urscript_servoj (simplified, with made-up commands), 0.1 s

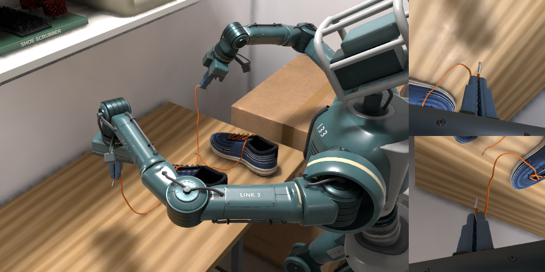R joints 109 40 -85 100 81 -87 30, 543 -160 309, 52 3 -86, -44 87 -24, 2. L joints 92 32 -74 63 77 -98 -47, 617 248 217, 16 2 -99, 96 23 16, 2. Torso joints 374. Base. Camera 24 884 919, 37 -73 -57, -90 -43 -3
right: servoj([1.8967, 0.7039, -1.4866, 1.7528, 1.4105, -1.5216, 0.5187])
right: rq_move(249)
left: servoj([1.6001, 0.5499, -1.2860, 1.0974, 1.3525, -1.7158, -0.8217])
left: rq_move(250)
set_torso([0.374])
set_base([0.000, 0.000, 0.0000])

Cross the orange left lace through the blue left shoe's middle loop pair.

right: servoj([1.8304, 0.4827, -1.5079, 1.4538, 1.4998, -1.5953, 0.6390])
right: rq_move(255)
left: servoj([1.5932, 0.4730, -1.2769, 1.0819, 1.3487, -1.7099, -0.7587])
left: rq_move(255)
set_base([0.000, 0.000, -0.0001])
